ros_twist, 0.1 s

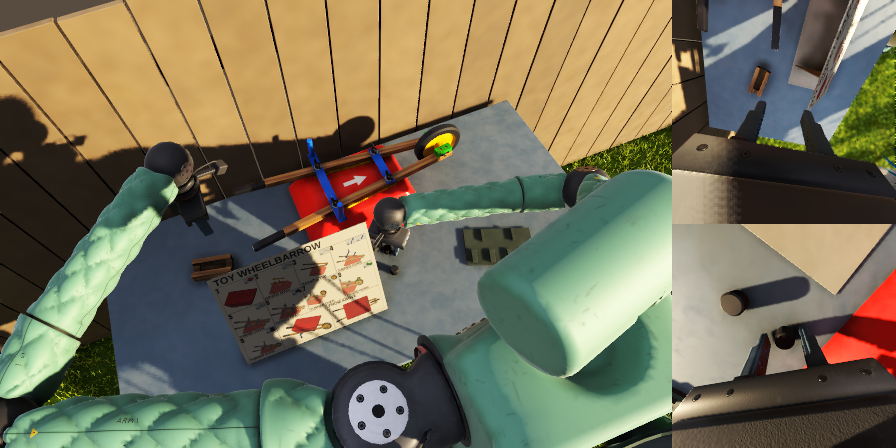R 579 1 17, 0 0 -100, 70 71 0, 41. L 631 441 402, 0 0 -100, -100 -2 0, 50. Base. Camera -5 283 1303, 49 -11 -87, -35 -93 -8

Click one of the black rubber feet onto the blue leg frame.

right_twist: {linear: {x: 0.000, y: 0.000, z: 0.000}, angular: {x: 0.00, y: 0.00, z: 0.00}}
right_gripper: {position: 0.020}
left_twist: {linear: {x: 0.000, y: 0.000, z: 0.000}, angular: {x: 0.00, y: 0.00, z: 0.00}}
left_gripper: {position: 0.050}
cmd_vel: {linear: {x: 0.000, y: 0.000}, angular: {z: 0.00}}
